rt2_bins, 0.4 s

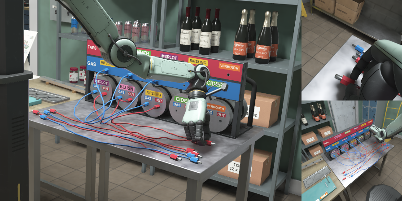R 498 -384 23, 10 -28 -95, -99 -12 -7, 2, tips 22 40 129, 24 69 131, 8 53 83, -13 50 73. Base. Camera -860 -985 558, 82 51 -25, 54 -84 7

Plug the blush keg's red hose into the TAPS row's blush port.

0 128 128 139 128 128 128 255 128 128 128 128 128 128 128 128 124 128 129 126 128 128 128
